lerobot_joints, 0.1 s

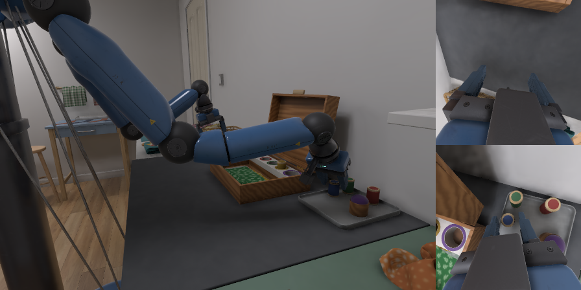R joints 25 31 69 26 -72 -45, 696 -402 51, 59 19 -79, 31 -95 0, 44. L joints -10 22 102 0 -109 -91, 581 130 105, 24 -5 -97, -95 17 -24, 94. Torso joints 658. Base. Camera 107 -834 332, 44 87 -24, 89 -46 -4
{"right_j1.pos": 25.3, "right_j2.pos": 30.7, "right_j3.pos": 69.2, "right_j4.pos": 26.3, "right_j5.pos": -72.1, "right_j6.pos": -45.0, "right_grip.pos": 47, "left_j1.pos": -9.5, "left_j2.pos": 21.7, "left_j3.pos": 101.7, "left_j4.pos": 0.4, "left_j5.pos": -109.2, "left_j6.pos": -90.6, "left_grip.pos": 100, "t1.pos": 657.6, "forward.pos": 0.0, "left.pos": 0.0, "turn_left.pos": 0.0}

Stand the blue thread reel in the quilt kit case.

{"right_j1.pos": 25.0, "right_j2.pos": 31.2, "right_j3.pos": 67.8, "right_j4.pos": 26.3, "right_j5.pos": -71.2, "right_j6.pos": -45.2, "right_grip.pos": 47, "left_j1.pos": -9.5, "left_j2.pos": 21.6, "left_j3.pos": 101.7, "left_j4.pos": 0.4, "left_j5.pos": -109.2, "left_j6.pos": -90.6, "left_grip.pos": 100, "t1.pos": 657.6, "forward.pos": 0.0, "left.pos": 0.0, "turn_left.pos": 0.0}
